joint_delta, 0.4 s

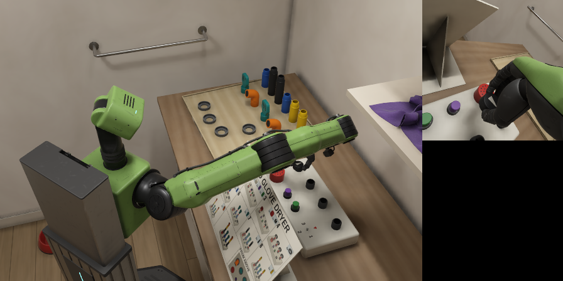R joints -34 136 68 86 69, 476 -388 175, -3 3 -100, 2 100 3, 26, tips 16 26 124, 24 67 125, 7 67 125, -10 43 56. Torso joints 520. Base. Camera -506 -743 1187, 60 44 -67, 57 -82 -2

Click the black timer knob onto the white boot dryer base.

R500501502498501485t501513497i499493498m500493498r500500500 B500500397
